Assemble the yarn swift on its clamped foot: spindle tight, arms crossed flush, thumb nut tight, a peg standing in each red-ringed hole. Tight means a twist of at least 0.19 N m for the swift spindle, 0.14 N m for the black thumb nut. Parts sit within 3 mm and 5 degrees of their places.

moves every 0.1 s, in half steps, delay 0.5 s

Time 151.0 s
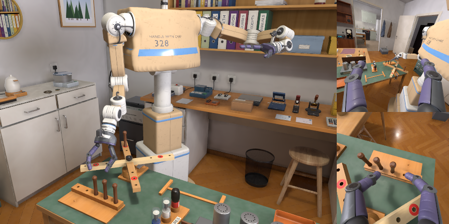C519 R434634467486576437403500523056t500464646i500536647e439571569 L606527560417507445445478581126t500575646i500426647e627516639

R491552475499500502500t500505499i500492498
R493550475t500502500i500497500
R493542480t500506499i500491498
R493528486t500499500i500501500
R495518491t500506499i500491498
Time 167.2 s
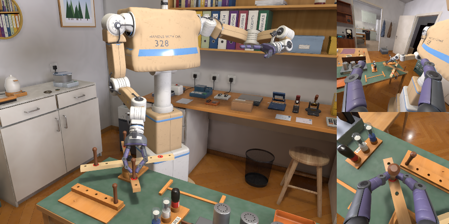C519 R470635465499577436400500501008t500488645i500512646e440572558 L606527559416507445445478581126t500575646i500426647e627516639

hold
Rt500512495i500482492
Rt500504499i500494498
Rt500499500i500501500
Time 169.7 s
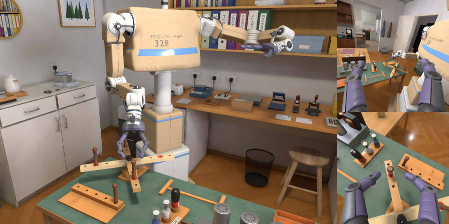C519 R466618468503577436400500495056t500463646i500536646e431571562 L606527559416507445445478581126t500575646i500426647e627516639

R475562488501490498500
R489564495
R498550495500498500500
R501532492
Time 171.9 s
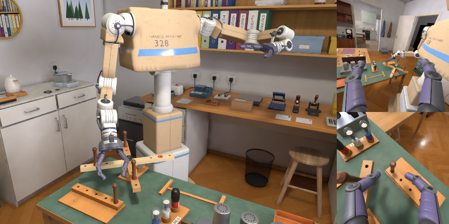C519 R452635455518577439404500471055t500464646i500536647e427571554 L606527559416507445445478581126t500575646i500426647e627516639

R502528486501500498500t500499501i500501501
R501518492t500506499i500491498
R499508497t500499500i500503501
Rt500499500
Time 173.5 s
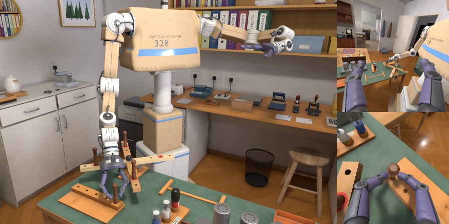C519 R454651447518577438404499471018t500483646i500517646e433569539 L606527559416507445445478581126t500575646i500426647e627516639

Rt500511495i500482492
R497496501t500516492i500475487
R497484501
R499472502t500516493i500476488
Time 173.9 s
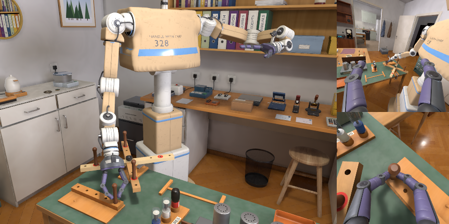C519 R454651447518577438404499471009t500487646i500513646e433569539 L606527559416507445445478581126t500575646i500426647e627516639

R499456502e485504520
R497442501
R499424502
R503416503500496500500
R513420505500490500500
R525430508500486500500
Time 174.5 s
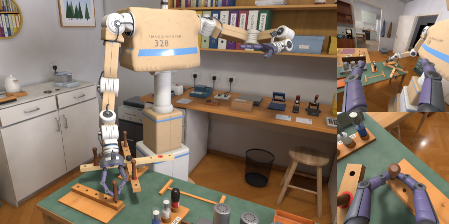C519 R454646448518577438404499471008t500488645i500512646e431570543 L606527559416507445445478581126t500575646i500426647e627516639

R541444510501478498500
R556458516501470498500
R566472525501466498500e503498488
R573482534501464498500
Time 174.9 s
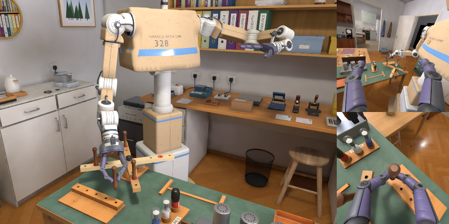C519 R455630448520577439405499468008t500488645i500512646e428570548 L606527560416507445445478581126t500575646i500426647e627516639

R571492549501464498500
R569498563501464498500
R564504576500464500500
R556508584501466498500
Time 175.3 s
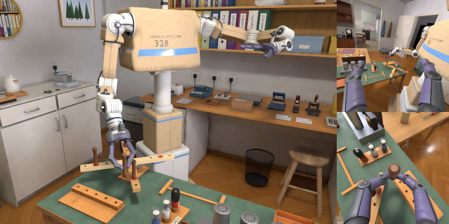C519 R465621451530577443412500453008t500488645i500512646e429570548 L606527559416507445445478581126t500575646i500426647e627516639

R546510593501468498500
R538512598501470498500
R528512600501470498500
R518512598501472498500
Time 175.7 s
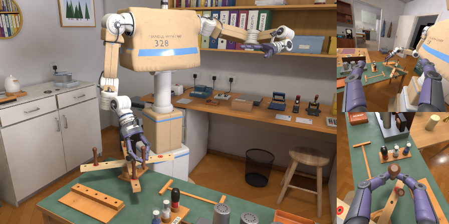C519 R483620465545577455429499429008t500488645i500512646e430571551 L606527559416507445445478581126t500575646i500426647e627516639

R512512598501474498500
R506512591500476500500e474492541
R501510572500482500500
R497510550501486498500
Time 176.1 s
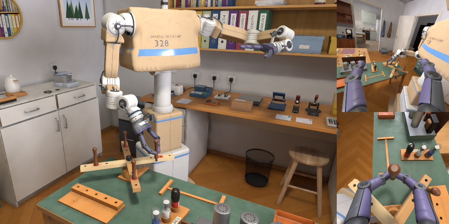C519 R492622483554577465445500416008t500488645i500512646e429571558 L606527560416507445445478581126t500575646i500426647e627516639

R497516529
R495522511
R497514503
hold
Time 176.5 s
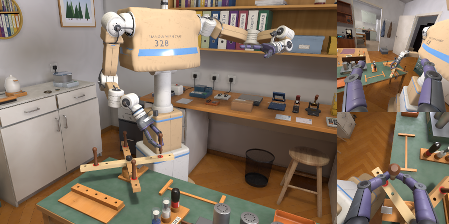C519 R494625505559577476462500407008t500488645i500512646e423569571 L606527560416507445445478581126t500575646i500426647e627516639

hold
R496504500
R494510500
R494514498
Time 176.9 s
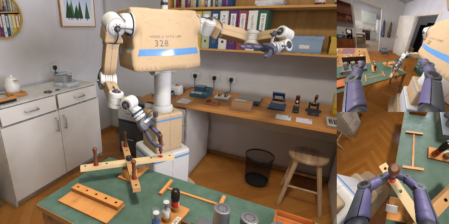C519 R494629509561576478465500406008t500488645i500512646e422569573 L606527559416507445445478581126t500575646i500426647e627516639

R496514498
R497512501
R497510501
hold
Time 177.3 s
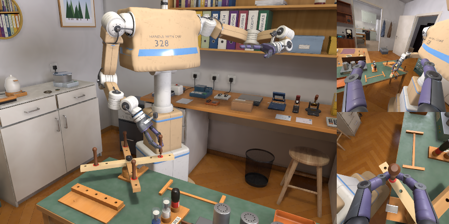C519 R494630509561576478465500406008t500488645i500512646e422569573 L606527560416507445445478581126t500575646i500426647e627516639

R497500501
hold
hold
R497498501499500502500
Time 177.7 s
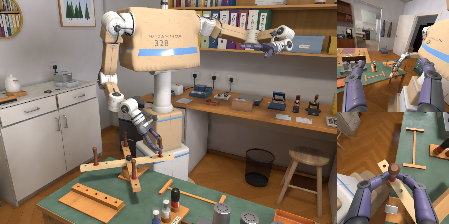C519 R494633509561576478465500406008t500488645i500512646e423569572 L606527559416507445445478581126t500575646i500426647e627516639

R499500502
R499504502
R497506501498500499500
R496506498
R497508501
R497506501
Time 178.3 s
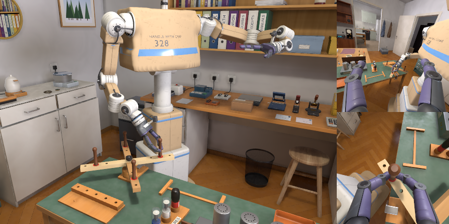C519 R494634509560577478465500406008t500488645i500512646e423569572 L606527559416507445445478581126t500575646i500426647e627516639

hold
hold
Rt500512495i500482492
Rt500504499i500494498
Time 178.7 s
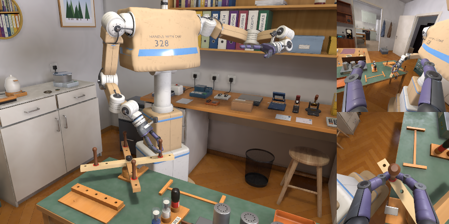C519 R494635509560576477465499406008t500488645i500512646e423569572 L606527559416507445445478581126t500575646i500426647e627516639

Rt500499500i500501500
Rt500497500i500503500
Rt500495500i500505500
Rt500489500i500510500
Rt500491500
Ri500506500
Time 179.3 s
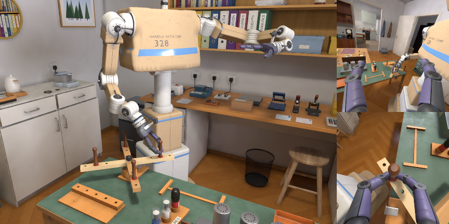C519 R494636509560577477465499406009t500487646i500513646e423569572 L606527559416507445445478581126t500575646i500426647e627516639

hold
hold
hold
hold
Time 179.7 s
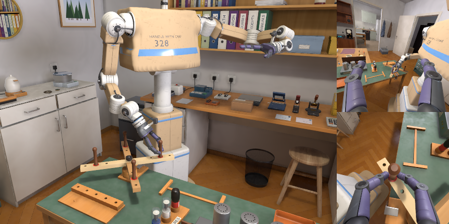C519 R494636509560577477465499406020t500481646i500518646e423569572 L606527559416507445445478581126t500575646i500426647e627516639

R488480504t500488500i500512500
R480460507t500481500i500519500
R474446511
R477438514
R490430524
R507426531
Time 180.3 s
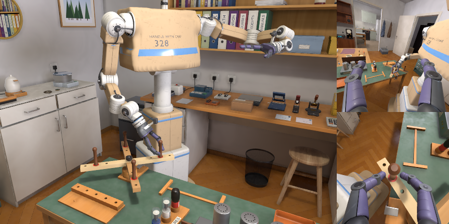C519 R494636509560577477465499406032t500475646i500524646e422569573 L606527559416507445445478581126t500575646i500426647e627516639

R516424535
R517424537
R515428537
R514436534
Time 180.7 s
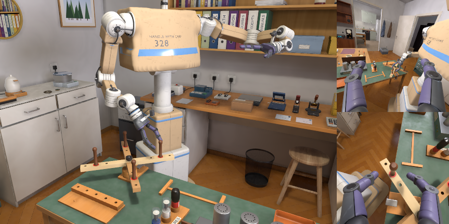C519 R490626511560577477465499406067t500457646i500541646e418567575 L606527560416507445445478581126t500575646i500426647e627516639

R511450526
R507468516
R503486510
hold
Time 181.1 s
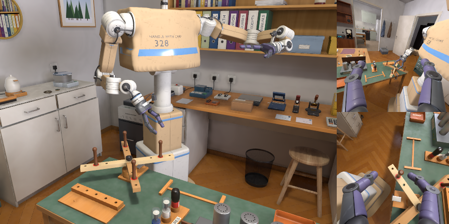C519 R493608519560577477465499406069t500457646i500542646e416566578 L606527560416507445445478581126t500575646i500426647e627516639

hold
R497498501
hold
hold
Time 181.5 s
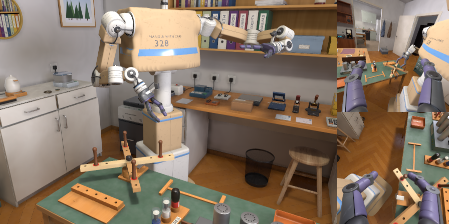C519 R495598524560577477465499406069t500457646i500543646e414566573 L606527559416507445445478581126t500575646i500426647e627516639

hold
hold
hold
hold
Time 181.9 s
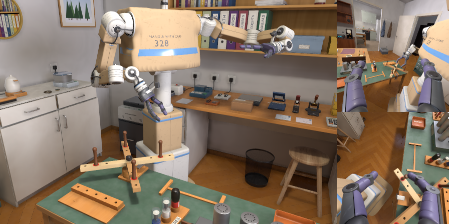C519 R495598524560577477465499406069t500457646i500543646e414566573 L606527560416507445445478581126t500575646i500426647e627516639

hold
hold
hold
hold
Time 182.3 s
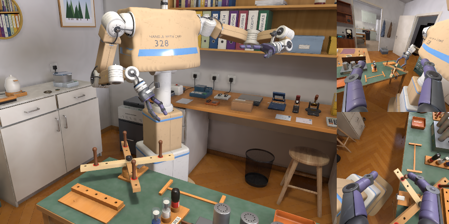C519 R495598524560577477465499406069t500457646i500543646e414566572 L606527559416507445445478581126t500575646i500426647e627516639

hold
hold
hold
hold
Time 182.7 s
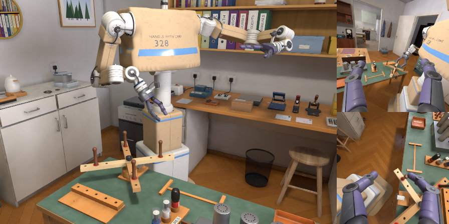C519 R495598524560577477465499406069t500457646i500543646e414566572 L606527559416507445445478581126t500575646i500426647e627516639

done
